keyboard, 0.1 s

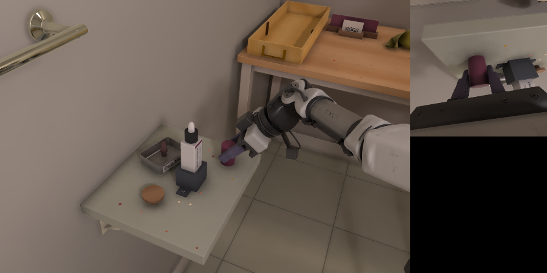R 62 540 665, -62 76 19, -28 1 -96, 34. Camera 571, 1 60 80, 100 -2 0

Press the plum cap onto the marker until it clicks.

> a1 r9 s1 x34
